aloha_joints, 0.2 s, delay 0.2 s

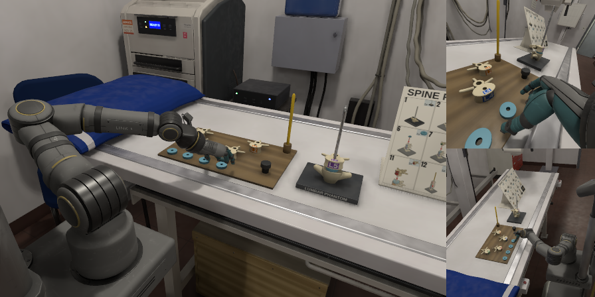R joints -83 72 -94 135 88 33 30, 474 -57 43, 54 12 -83, 21 -98 0, 46, tips 13 -1 105, 12 79 106, 5 36 62. Torso joints 405. Base. Camera -239 -436 515, 78 41 -47, 47 -88 1
[-1.454, 1.250, -1.638, 2.365, 1.537, 0.569, 0.516, 0.57, 0.013, -0.001, 0.105, 0.012, 0.079, 0.106, 0.005, 0.036, 0.062, 0.405, 0.000, 0.000, 0.000]

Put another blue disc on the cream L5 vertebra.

[-1.424, 1.256, -1.576, 2.342, 1.588, 0.536, 0.505, 0.48, 0.013, 0.003, 0.105, 0.013, 0.073, 0.106, 0.005, 0.037, 0.062, 0.405, 0.000, 0.000, 0.000]
